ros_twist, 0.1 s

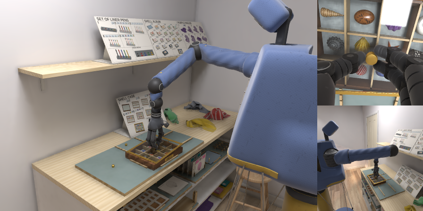R 654 -79 87, 0 -4 -100, 7 100 -4, 13, tips 0 -19 177, 15 16 178, -15 17 178. Base. Camera -80 1105 772, 50 -81 -30, -85 -53 3

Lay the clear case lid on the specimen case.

twist: {linear: {x: 0.000, y: 0.000, z: 0.000}, angular: {x: 0.00, y: 0.00, z: 0.00}}
gripper: {position: 0.000}
thumb: {thumb_x: 0.000, thumb_y: 0.099, thumb_z: -0.046}
index: {index_x: 0.000, index_y: -0.040, index_z: -0.026}
middle: {middle_x: 0.000, middle_y: -0.055, middle_z: -0.030}
cmd_vel: {linear: {x: 0.000, y: 0.000}, angular: {z: 0.00}}
